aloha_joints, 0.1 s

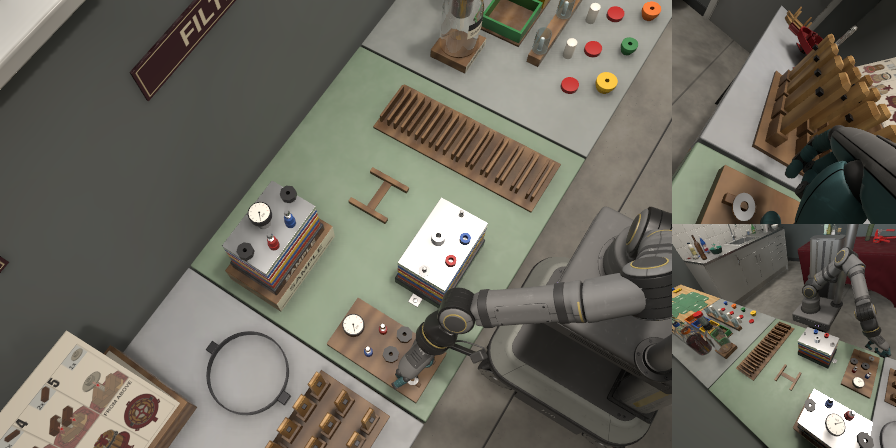R joints 81 -40 121 95 72 42 -60, 328 456 854, 0 0 -100, 34 94 0, 21, tips 13 16 91, 14 63 92, 5 36 62. Torso joints 430. Base. Camera 220 682 2215, 28 -28 -92, -83 -56 -8
[1.407, -0.701, 2.104, 1.659, 1.252, 0.738, -1.053, 0.26, 0.013, 0.016, 0.091, 0.014, 0.063, 0.092, 0.005, 0.036, 0.062, 0.430, 0.000, 0.000, 0.000]

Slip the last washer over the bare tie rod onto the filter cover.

[1.417, -0.716, 2.126, 1.665, 1.281, 0.717, -1.076, 0.26, 0.013, 0.016, 0.091, 0.014, 0.063, 0.092, 0.005, 0.037, 0.062, 0.430, 0.000, 0.000, 0.000]
